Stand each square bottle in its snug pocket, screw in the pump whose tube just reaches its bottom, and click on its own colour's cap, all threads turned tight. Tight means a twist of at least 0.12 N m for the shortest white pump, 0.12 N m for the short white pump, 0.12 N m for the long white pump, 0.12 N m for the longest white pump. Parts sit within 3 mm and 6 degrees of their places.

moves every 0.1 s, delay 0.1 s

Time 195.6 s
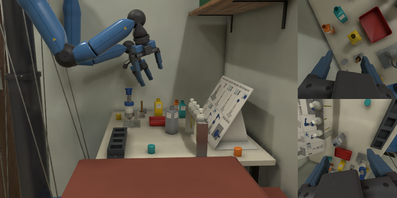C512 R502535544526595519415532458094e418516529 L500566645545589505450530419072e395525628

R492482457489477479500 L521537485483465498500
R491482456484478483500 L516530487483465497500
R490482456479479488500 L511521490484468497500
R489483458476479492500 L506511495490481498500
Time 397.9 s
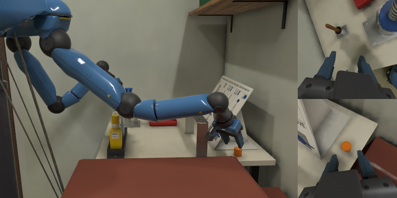C512 R585601500543581541569500428049e482560495 L463589640546587518452542423056e376586605

hold
hold
hold
R500499501
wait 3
R505508506
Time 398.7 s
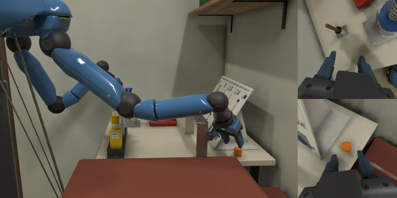C512 R585601501543581541569500428049e482560495 L463589640546587518452542423056e376586605

R510517512
R511520513500501500500
R511519511499501500494
R509517509
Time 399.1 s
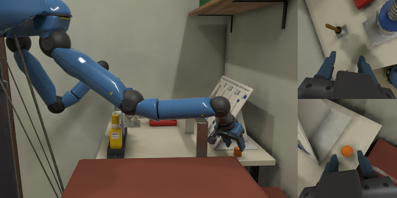C512 R589609505543581540568500427049e486556497 L463590640546587518452542423056e376586605

R507514507
R504508504
hold
hold
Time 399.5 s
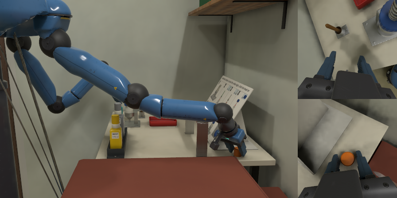C512 R592613508543581540568500427043e489552498 L463589640546587518452542423056e376586605

R499499499500500500482
hold
R500500500
L500500500
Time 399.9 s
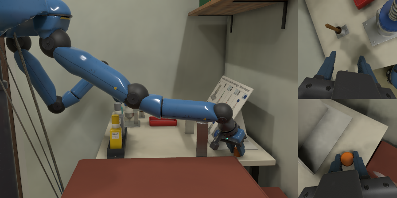C512 R591613507543581540568500427030e489552498 L463589640546587518452542423056e376586605

R500498500
R500489500
R500479500
R500472500
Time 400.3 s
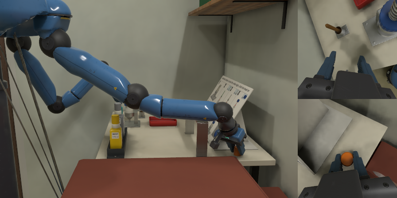C512 R592611508543581540568500427029e488553498 L463590640546587518452542423056e376586605

R500472500
R500482500
hold
hold
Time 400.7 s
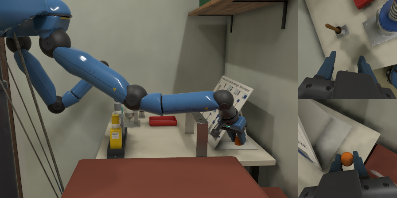C512 R592601508543581539568499427029e488554498 L463590640546587518452542423056e376586605

R500500500
hold
R499497500 L499497500
R499491500e499493500 L499491500e500492500
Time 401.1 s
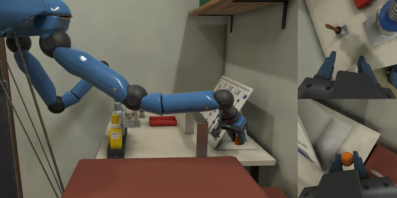C512 R592600508543581540568500427029e488554498 L463589640546587518452542423056e376586605

R500485500e500485500 L500485500e499484500
R500480500e500480500 L500481500e500480500
R499477500e500481500 L499478500e501479500
R500474500e500480500 L500474500e503478501
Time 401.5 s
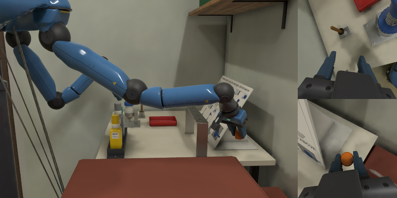C512 R592593508543581540568500427029e488548498 L463582640546587518452542423056e376581605

R500477500e500480500 L500476500e502479501
R500480500e500481500 L500480500e500480500
R499482500e500481500 L500482500e499481500
R499481500e500481500 L500481500e499481500
